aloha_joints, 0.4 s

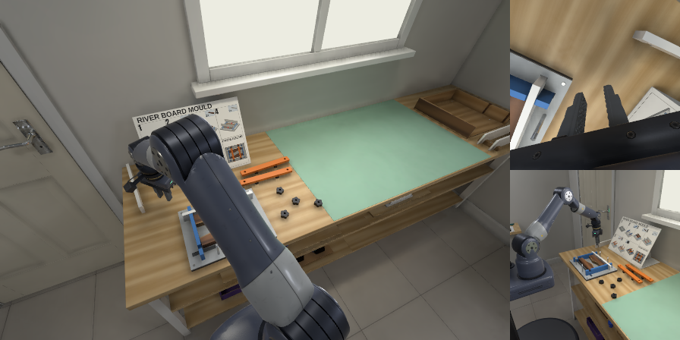R joints -19 57 59 -1 59 66, 623 193 871, 8 1 -100, 71 70 6, 26. Torso joints 496. Base. Camera 15 120 1524, 64 -30 -71, -42 -91 0
[-0.337, 1.002, 1.035, -0.022, 1.028, 1.144, 0.24, 0.496, 0.000, 0.000, 0.000]

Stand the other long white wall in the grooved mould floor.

[-0.422, 1.238, 0.567, -0.049, 1.190, 0.530, 0.24, 0.496, 0.000, 0.000, 0.000]
